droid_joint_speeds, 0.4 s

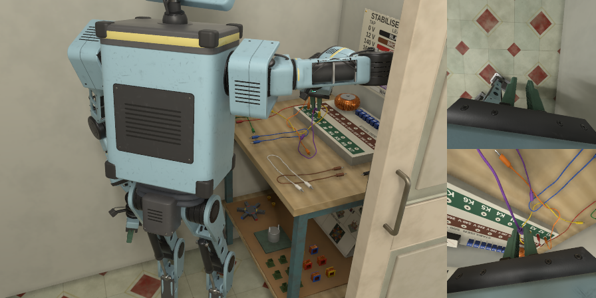R joints 106 68 -112 115 -116 62 61, 459 -365 973, 37 -5 -93, 10 100 -1, 11. L joints 31 25 -123 62 29 -41 33, 33 288 473, -15 21 -97, 88 47 -4, 20. Torso joints 508. Base. Camera -1054 -537 1682, 80 30 -52, 34 -94 -2

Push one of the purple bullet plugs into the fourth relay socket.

[0.03, -0.26, 0.04, -0.70, 0.99, 0.38, -2.03, 1.00, 0.00, 0.00, 0.00, 0.00, 0.00, 0.00, 0.00, 0.82, 0.000, 0.000, 0.000, 0.000]
